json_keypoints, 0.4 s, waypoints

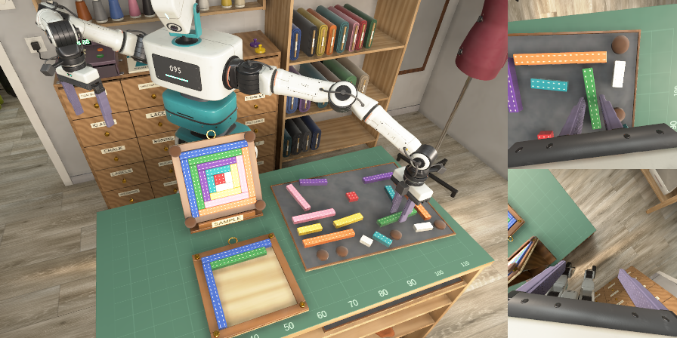R 424 -117 343, 0 0 -100, 0 -100 0, 128. L 56 829 32, 0 0 -100, 63 78 0, 35. Base. Camera 962 762 939, -64 -36 -68, -49 87 0
{"right": {"points": [424.3, -116.9, 463.4, 424.6, -42.7, 343.6, 424.2, -190.7, 343.2]}, "left": {"points": [55.9, 828.8, 151.5, 73.1, 850.2, 31.6, 38.6, 807.9, 31.5]}, "base": [0.0, 0.0, 0.000]}

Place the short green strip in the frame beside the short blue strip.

{"right": {"points": [424.0, -117.5, 463.7, 424.3, -43.3, 343.8, 424.0, -191.3, 343.5]}, "left": {"points": [55.5, 829.6, 151.7, 62.0, 836.6, 31.6, 49.4, 821.1, 31.7]}, "base": [0.0, 0.1, 0.000]}
